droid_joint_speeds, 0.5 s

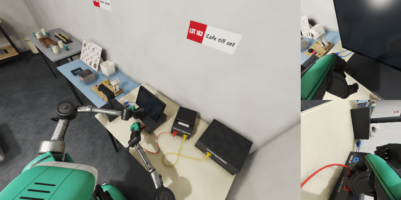R joints 86 12 -84 88 36 -47 -11, 592 151 53, 71 -5 -70, 8 100 2, 0, tips 22 40 123, 16 56 124, 7 44 66, -10 42 58, -22 41 53. L joints 124 45 -118 98 -119 74 -64, 636 242 98, 24 -13 -96, -60 -80 -4, 14, tips 15 -26 125, 16 -68 125, 6 -43 74, -10 -40 66, -22 -39 59. Torso joints 181. Base. Camera 242 -249 963, 51 45 -74, 68 -73 2

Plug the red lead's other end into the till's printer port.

[0.00, 0.00, 0.00, -0.01, 0.01, 0.01, -0.01, 1.00, 0.003, 0.011, -0.006, 0.003, -0.009, -0.005, 0.000, 0.000, -0.002, -0.002, 0.000, -0.003, 0.000, 0.001, -0.004, 0.00, 0.00, 0.00, 0.00, 0.00, 0.00, 0.00, 0.88, 0.000, 0.000, 0.000, 0.000, 0.000, 0.000, 0.000, 0.000, 0.000, 0.000, 0.000, 0.000, 0.000, 0.000, 0.000, 0.000, 0.001, 0.000, -0.002]
